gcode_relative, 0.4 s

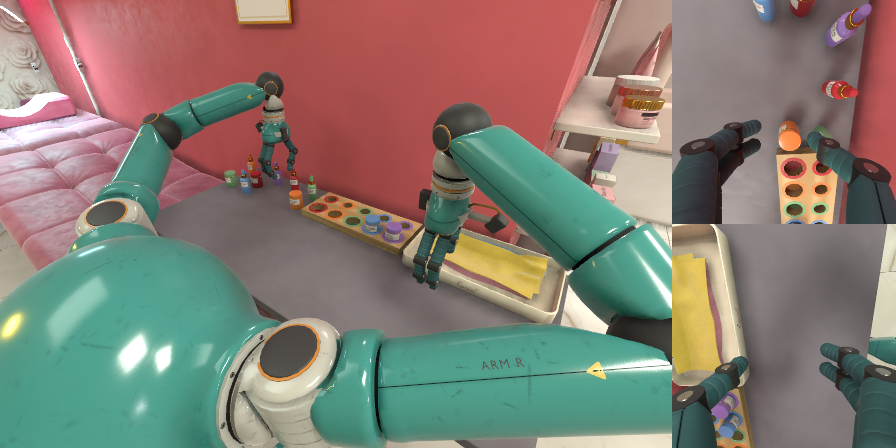R 426 -261 143, 9 -1 -100, -100 0 -9, 79, tips 0 -49 146, 12 47 146, -12 47 147. L 576 297 123, 0 -1 -100, 100 -9 0, 50, tips 0 34 146, 12 -33 147, -12 -33 147. Base. Camera -10 -379 503, 65 52 -55, 61 -79 -2

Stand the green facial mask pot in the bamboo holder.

T2 G91 G1 X-4.8 Y73.1 Z0.1 A0.0 B0.0 C0.0 S50.3
